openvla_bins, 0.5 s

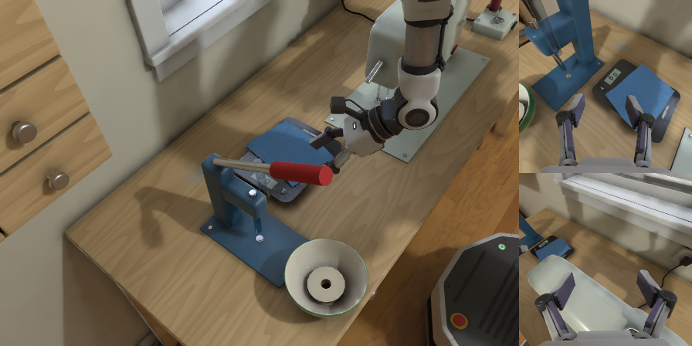R 334 -462 987, -77 34 54, 6 -81 59, 96. L 116 -31 906, -71 40 57, 5 -78 62, 67. Camera 818, -8 -62 -78

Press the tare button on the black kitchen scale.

128 128 128 128 128 128 255 129 127 128 128 128 128 177
